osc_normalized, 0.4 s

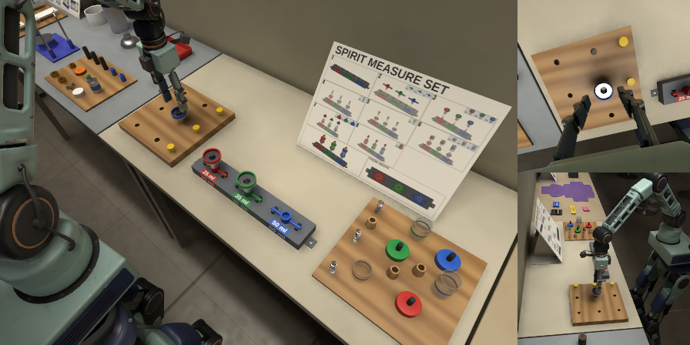R 535 214 963, 0 0 -100, -13 -99 0, 63. Base. Camera 49 -462 1587, 49 38 -78, 55 -83 -6

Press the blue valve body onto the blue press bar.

[-0.005, 0.003, -0.130, 0.000, 0.000, 0.000, 0.09, 0.000, 0.000, 0.000]
